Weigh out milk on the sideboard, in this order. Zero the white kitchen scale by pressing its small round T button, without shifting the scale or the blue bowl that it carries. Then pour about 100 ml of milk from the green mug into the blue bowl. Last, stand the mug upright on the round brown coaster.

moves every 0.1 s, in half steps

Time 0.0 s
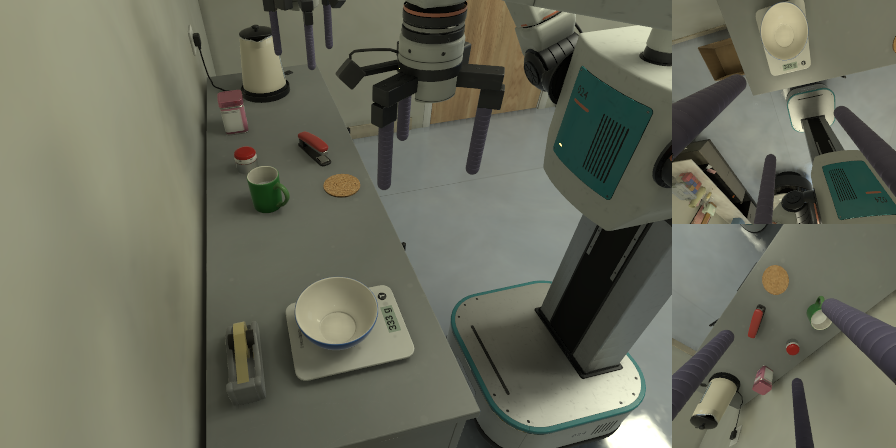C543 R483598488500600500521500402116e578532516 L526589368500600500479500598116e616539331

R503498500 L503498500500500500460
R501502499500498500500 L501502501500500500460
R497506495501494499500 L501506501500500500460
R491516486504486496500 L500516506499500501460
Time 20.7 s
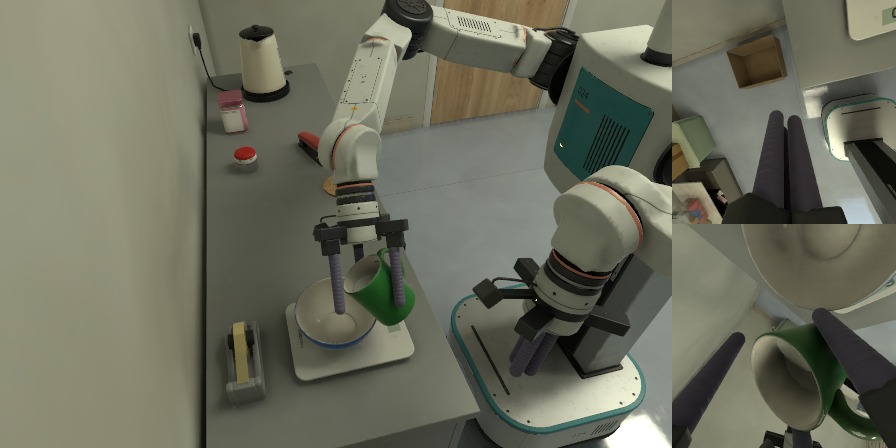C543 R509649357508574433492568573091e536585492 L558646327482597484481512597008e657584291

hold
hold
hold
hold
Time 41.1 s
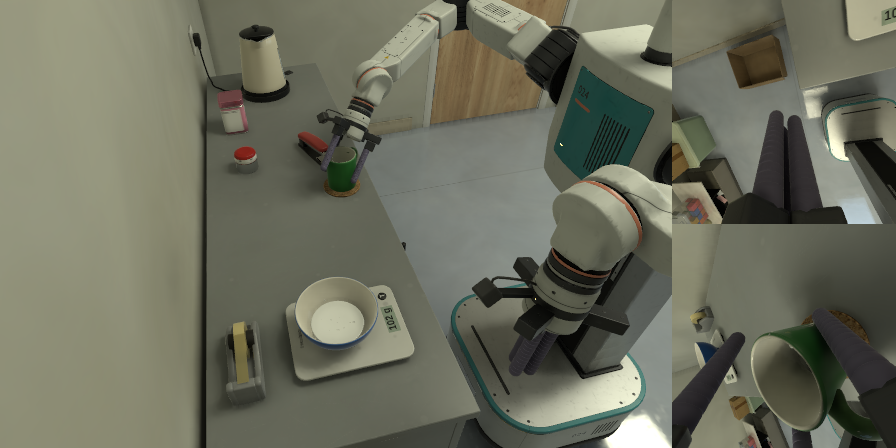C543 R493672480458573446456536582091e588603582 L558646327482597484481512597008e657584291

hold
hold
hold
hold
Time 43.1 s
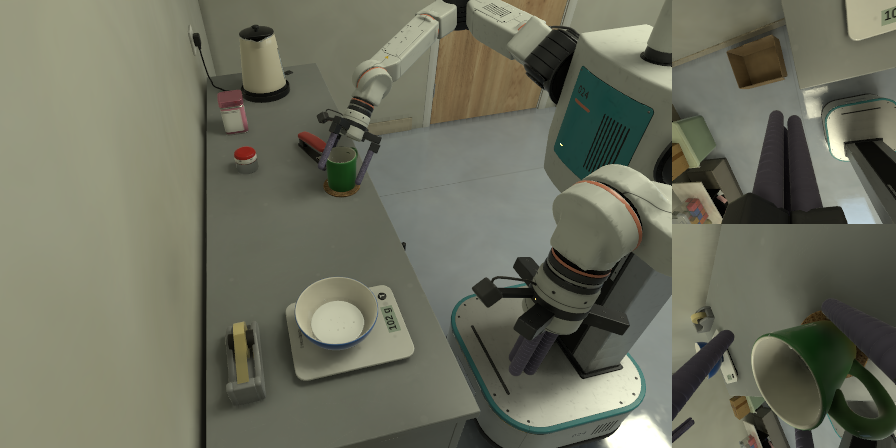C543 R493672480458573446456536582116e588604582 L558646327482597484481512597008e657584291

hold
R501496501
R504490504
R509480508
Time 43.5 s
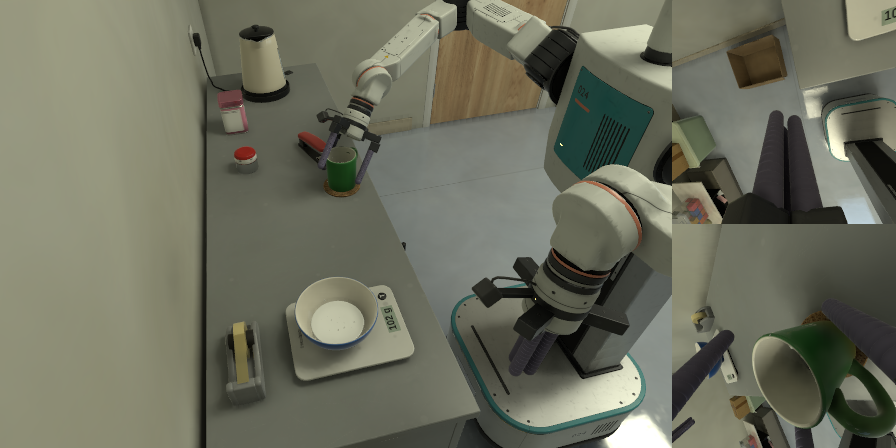C543 R493672480458573446456536582116e589604582 L558646327482597484481512597008e657584291

R517462517
R526444528500500503500
R533428538
R538420542500500500500
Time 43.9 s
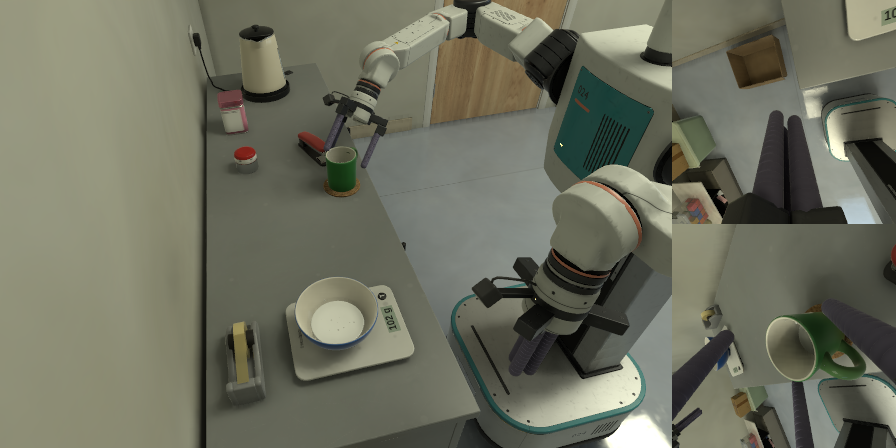C543 R497662485457572446456536582116e599613586 L558646327482597484481512597008e657584291

R538416545
R538420545
R535430542
R529442534
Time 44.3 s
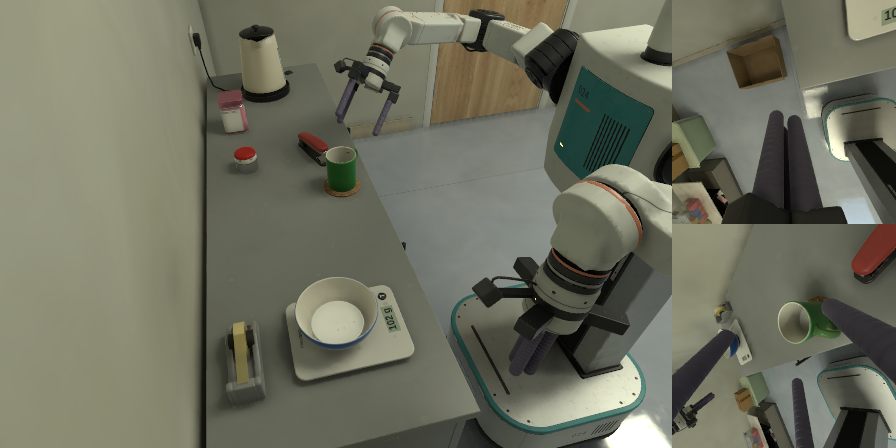C543 R506643495457572446456536582116e609624588 L558646327482597484481512597008e657584291

R520460523
R513476512
R506488505
hold
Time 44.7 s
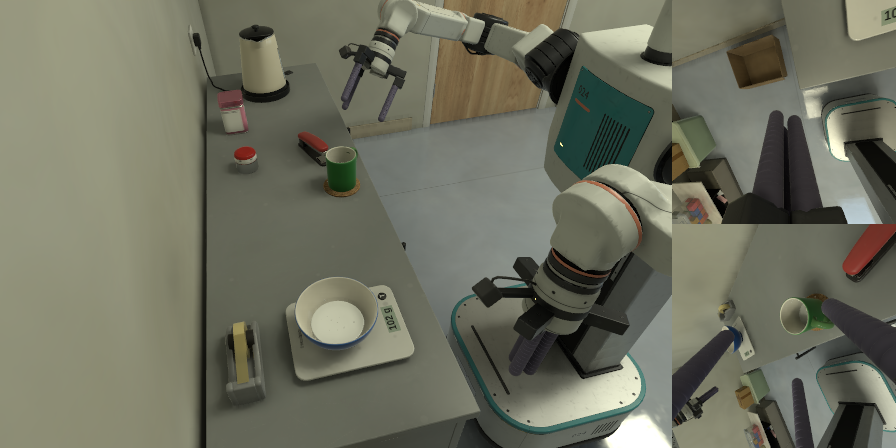C543 R509638499457572446456536582116e611626588 L558646327482597484481512597008e657584291

hold
hold
hold
hold
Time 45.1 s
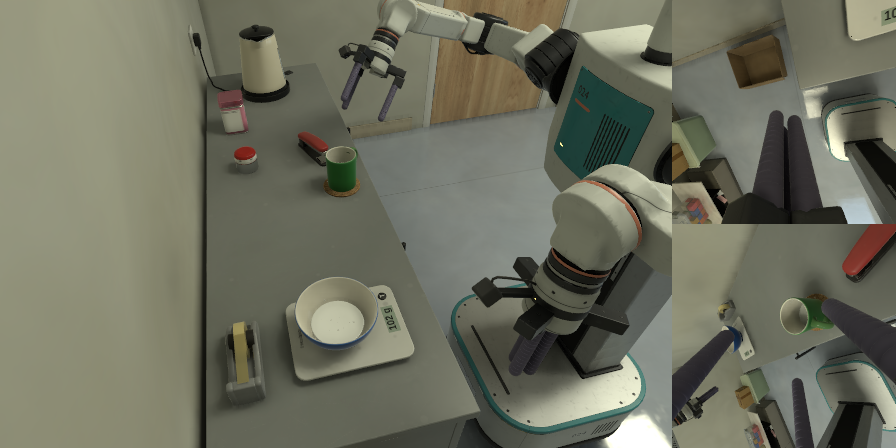C543 R509638499457572446456536582116e611626588 L558646327482597484481512597008e657584291

R503498497
hold
hold
hold
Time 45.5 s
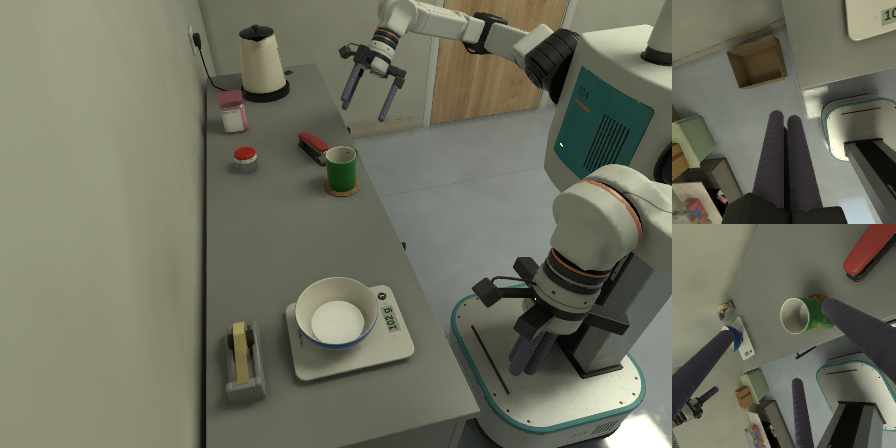C543 R509638498457572446456536582116e611626588 L558646327482597484481512597008e657584291

hold
hold
hold
hold
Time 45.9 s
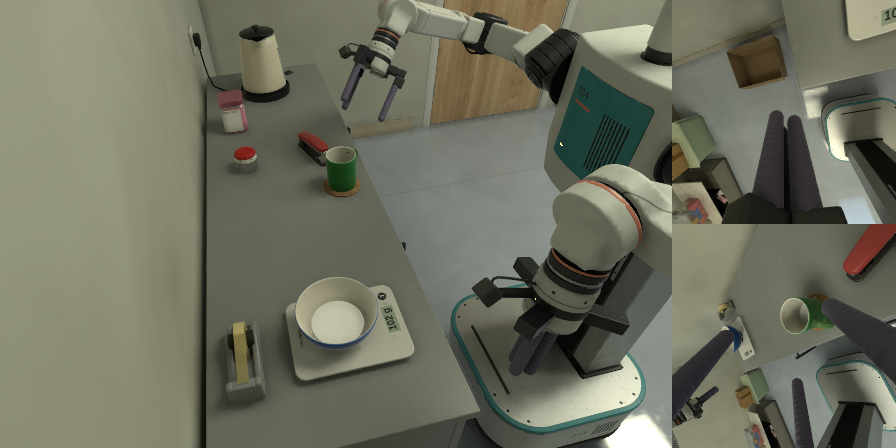C543 R509638498457572446456536582116e611626588 L558646327482597484481512597008e657584291

hold
hold
hold
hold
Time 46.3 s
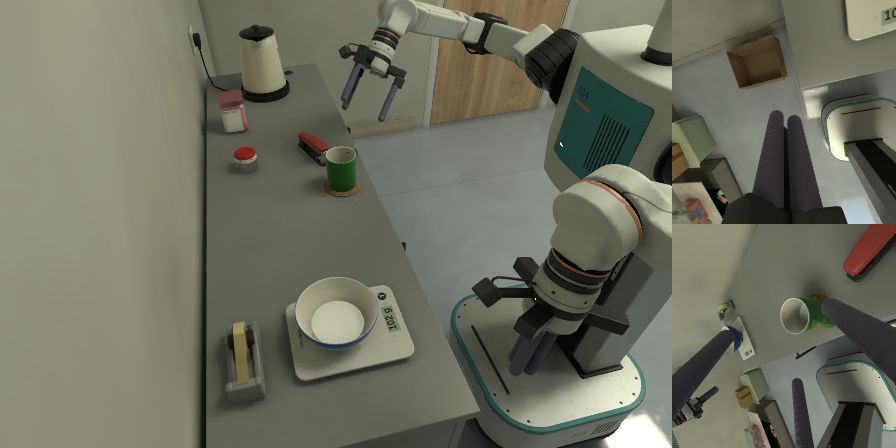C543 R509638498457572446456536582116e611626588 L558646327482597484481512597008e657584291

hold
hold
hold
hold
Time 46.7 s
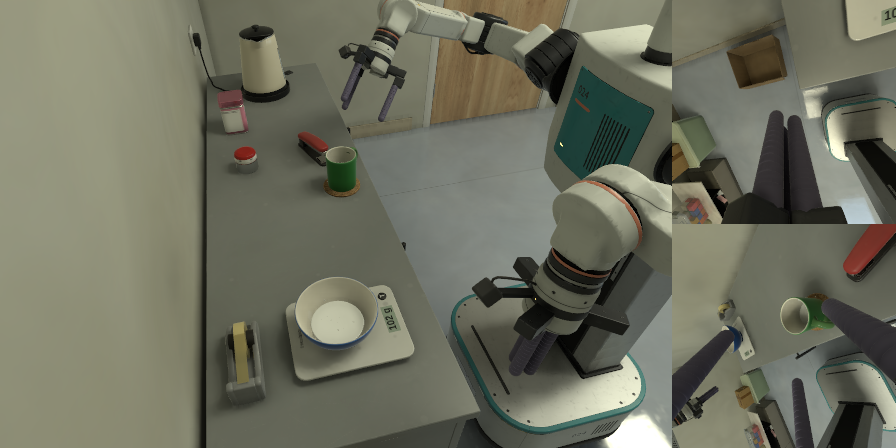C543 R509638498457572446456536582116e611626588 L558646327482597484481512597008e657584291

hold
hold
hold
hold
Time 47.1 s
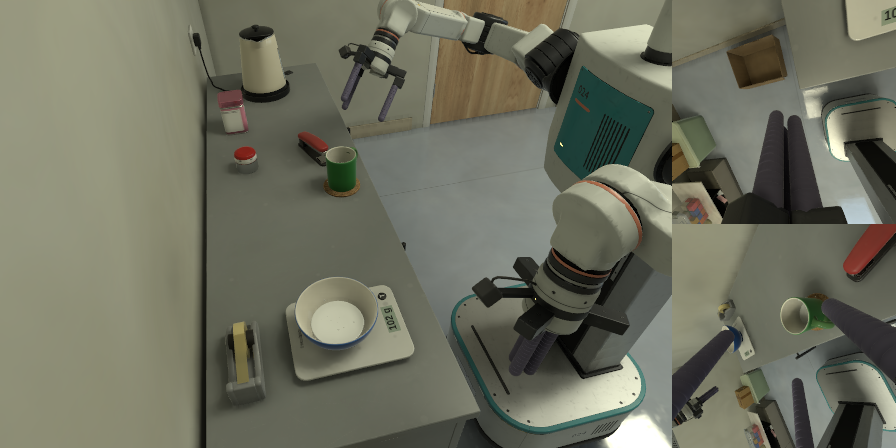C543 R509638498457572446456536582116e611626588 L558646327482597484481512597008e657584291

hold
hold
hold
hold
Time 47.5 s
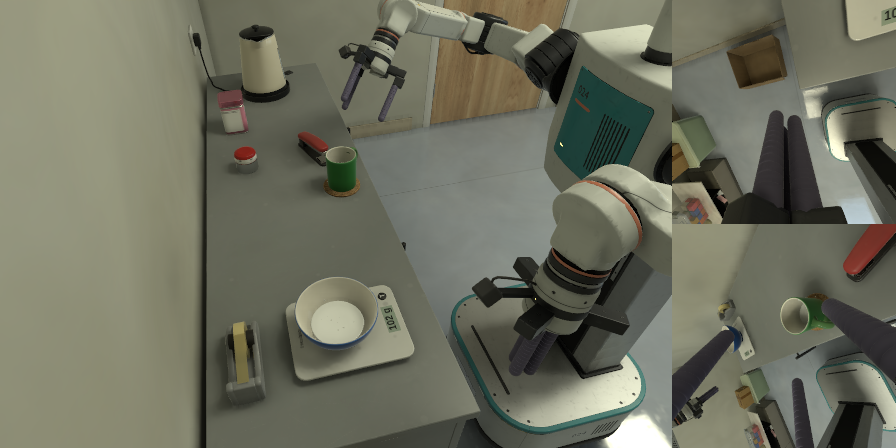C543 R509638498457572446456536582116e611626588 L558646327482597484481512597008e657584291

hold
hold
hold
hold
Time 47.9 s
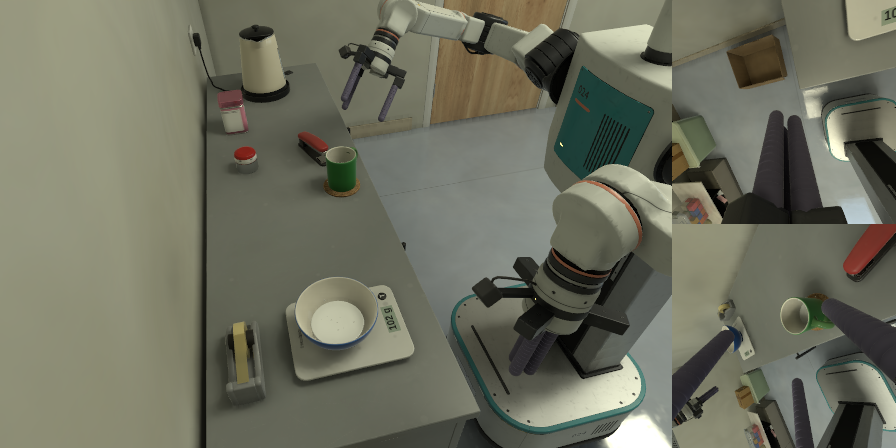C543 R509638498457572446456536582116e611626588 L558646327482597484481512597008e657584291

hold
hold
hold
hold
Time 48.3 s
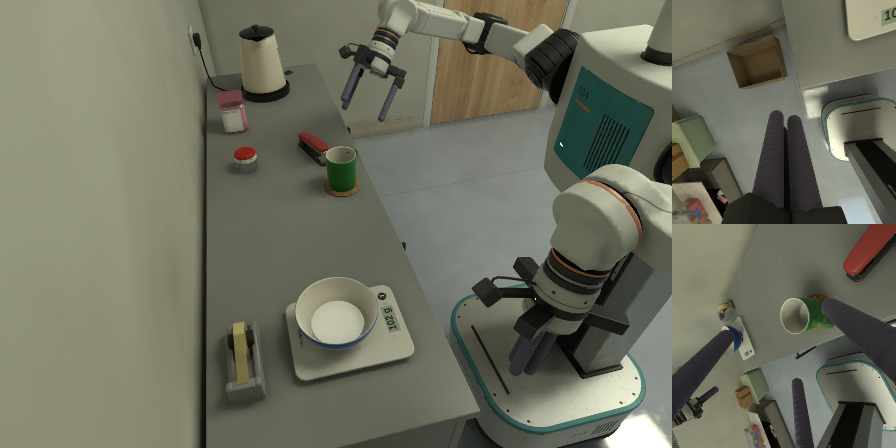C543 R509638498457572446456536582116e611626588 L558646327482597484481512597008e657584291

done
